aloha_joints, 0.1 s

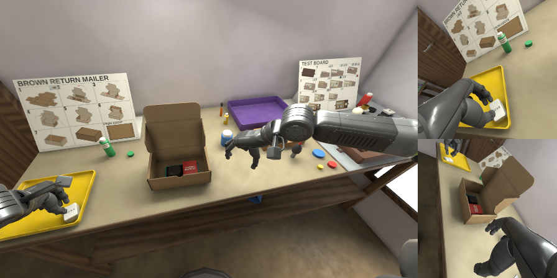R joints 110 70 -110 124 85 -46 11, 422 -213 117, 0 0 -100, 71 70 0, 74, tips 15 2 124, 24 91 126, 6 91 125, -10 40 66, -22 39 59. L joints 76 80 -84 130 42 -74 82, 414 351 60, 0 0 -100, -92 -39 0, 17, tips 15 -31 125, 24 -63 126, 6 -63 126, -10 -40 67, -21 -39 60. Torso joints 248. Base. Camera 115 -20 540, 70 -18 -69, -23 -97 2
[1.321, 1.397, -1.474, 2.269, 0.733, -1.289, 1.426, 0.18, 0.015, -0.031, 0.125, 0.024, -0.063, 0.126, 0.006, -0.063, 0.126, -0.010, -0.040, 0.067, -0.021, -0.039, 0.060, 1.914, 1.220, -1.914, 2.159, 1.475, -0.806, 0.198, 0.77, 0.015, 0.002, 0.124, 0.024, 0.091, 0.126, 0.006, 0.091, 0.125, -0.010, 0.040, 0.066, -0.022, 0.039, 0.059, 0.248, 0.000, 0.000, 0.000]

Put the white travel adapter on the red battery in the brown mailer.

[1.310, 1.399, -1.480, 2.262, 0.723, -1.264, 1.415, 0.18, 0.015, -0.031, 0.125, 0.023, -0.062, 0.126, 0.006, -0.063, 0.126, -0.010, -0.040, 0.067, -0.020, -0.039, 0.059, 1.914, 1.220, -1.914, 2.158, 1.475, -0.806, 0.198, 0.77, 0.015, 0.002, 0.124, 0.024, 0.091, 0.126, 0.006, 0.091, 0.125, -0.010, 0.040, 0.066, -0.021, 0.039, 0.059, 0.248, 0.000, 0.000, 0.000]
